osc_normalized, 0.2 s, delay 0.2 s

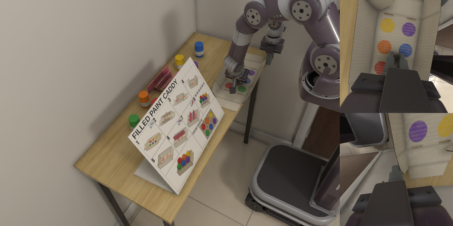R 322 -184 32, -1 0 -100, 100 7 -1, 0. L 398 -14 19, 4 -51 -86, -100 -5 -1, 16. Base. Camera 59 952 969, 41 -51 -75, -84 -53 -10

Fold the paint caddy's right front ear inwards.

[0.129, 0.113, -0.002, 0.000, 0.000, 0.000, 1.00, 0.000, 0.000, 0.000, 0.000, 0.000, 0.000, 0.66, 0.000, 0.000, 0.000]
